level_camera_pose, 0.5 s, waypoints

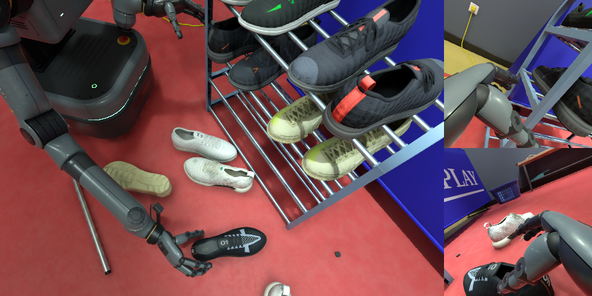R -17 826 78, 88 46 12, 22 -17 -96, 85, tips 17 -3 125, 28 98 125, 6 99 125, -17 99 121. L -65 539 720, 68 36 -64, -70 9 -71, 96, tips 17 13 122, 29 -106 123, 6 -107 125, -18 -107 121. Camera 935, 4 89 46, 100 -5 0
R496706269588546512522483404085t500500500i500500500m500500500r500500500 L484635430568536436430509429096t500500500i500500500m500500500r500500500

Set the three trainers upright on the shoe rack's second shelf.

R499714270588545512522483404087t500498499 L496633443564537433424521439096
